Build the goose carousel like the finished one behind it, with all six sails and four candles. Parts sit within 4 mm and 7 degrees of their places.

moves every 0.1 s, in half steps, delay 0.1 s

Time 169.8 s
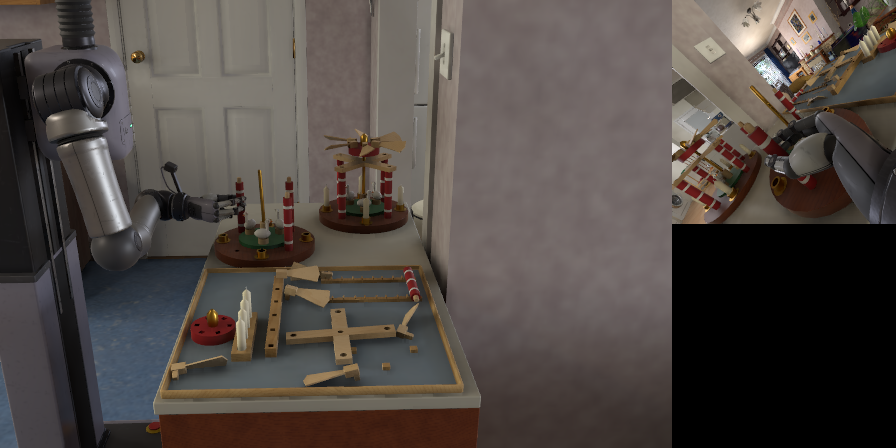C521 R444627622586498551551508415015t513524605i520552606m504553605r492536546e397625547

Rt500493500i500510500m500508500r500499502
Rt500494500i500508499m500506500r500498505
Rr500498505
Rt499499500m501501500r500499505
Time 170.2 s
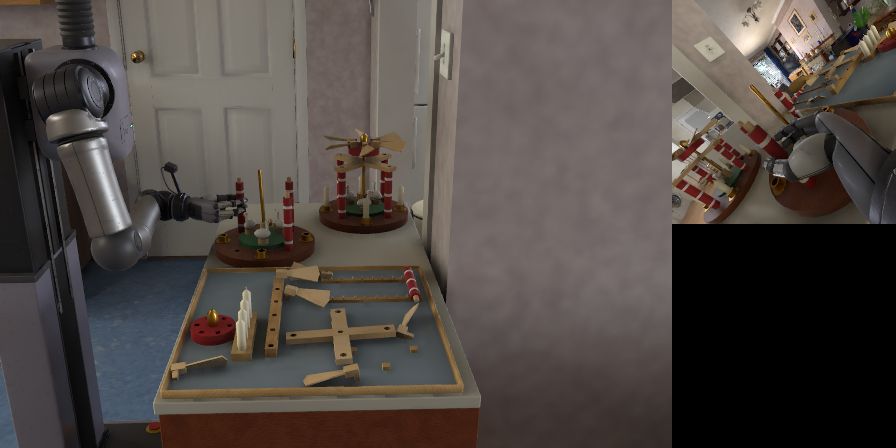C521 R444628622586499551551508415028t513519605i520560606m505560605r492535549e397625547

Ri499500500r500500504
R491500496r500500503
R474500485i500499500r500500502
R470496465496498503500t500501500m500499500e482496461
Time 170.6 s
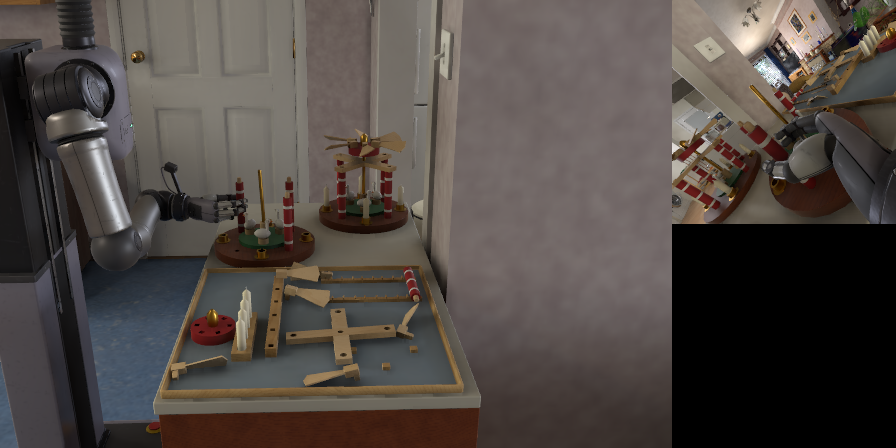C521 R444628622586499551551508415031t513518605i520561605m505561605r492534554e397625547

R486488444491494508500e490486431
R521480422485488515500e508468400
R559474408478482521500e528446378
R586474401471476526500e540422367
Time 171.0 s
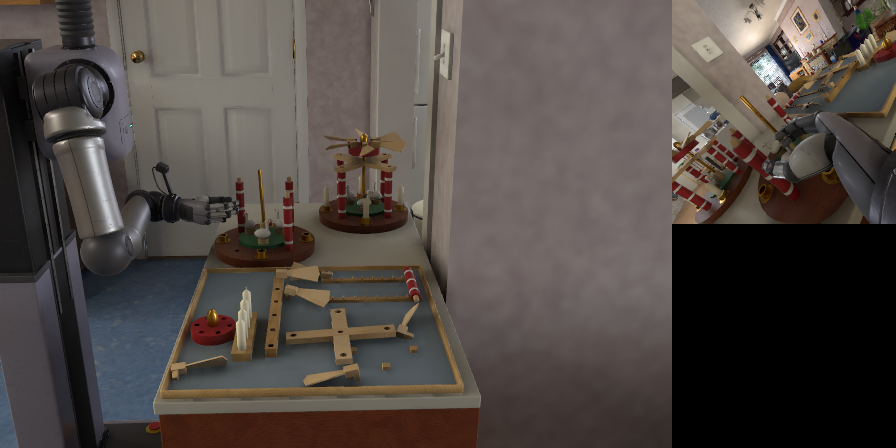C521 R442626614584504554554507416029t513518605i520561605m505560605r492534555e396623537

R600478402465474530500e542404367
R605486405459472531500e540390377
R610494410455470532500e536384395
R614502418451468530500
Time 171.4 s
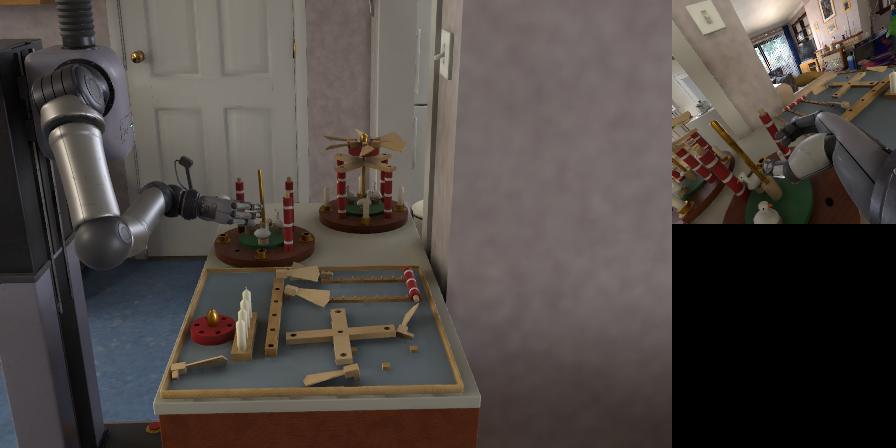C521 R457624597573529563565501424029t513518605i520561605m505560605r492534555e403608515

R619508425449468529500
R623512432446466527500
R626514436444466528500
R628512437444466524500
